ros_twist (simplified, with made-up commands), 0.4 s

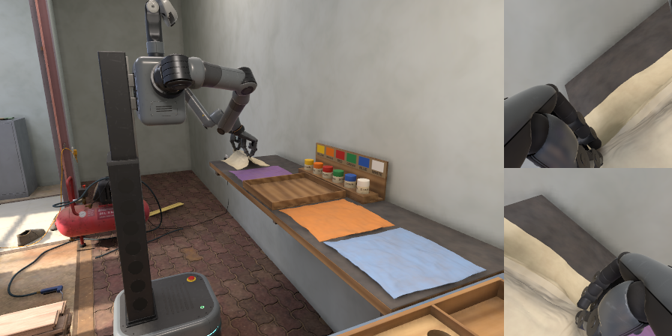R 513 188 871, 1 -1 -100, 100 -1 1, 0, tips 19 41 122, 24 56 123, 6 48 125, -14 43 56. L 514 371 872, 1 -1 -100, -100 1 -1, 0, tips 17 -32 123, 24 -47 124, 6 -45 123, -14 -43 56. Base. Camera -104 -1340 1218, 37 90 -25, 92 -39 -1

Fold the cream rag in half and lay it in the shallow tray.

right_twist: {linear: {x: -0.001, y: -0.001, z: 0.062}, angular: {x: 0.00, y: 0.00, z: 0.00}}
right_gripper: {position: 0.000}
right_thumb: {thumb_x: 0.000, thumb_y: 0.000, thumb_z: 0.000}
right_index: {index_x: 0.000, index_y: 0.000, index_z: 0.000}
right_middle: {middle_x: 0.000, middle_y: 0.000, middle_z: 0.000}
right_ring: {ring_x: 0.000, ring_y: 0.000, ring_z: 0.000}
left_twist: {linear: {x: 0.001, y: 0.001, z: 0.063}, angular: {x: 0.00, y: 0.00, z: 0.00}}
left_gripper: {position: 0.000}
left_thumb: {thumb_x: 0.000, thumb_y: 0.000, thumb_z: 0.000}
left_index: {index_x: 0.000, index_y: 0.000, index_z: 0.000}
left_middle: {middle_x: 0.000, middle_y: 0.000, middle_z: 0.000}
left_ring: {ring_x: 0.000, ring_y: 0.000, ring_z: 0.000}
cmd_vel: {linear: {x: 0.000, y: 0.000}, angular: {z: 0.000}}
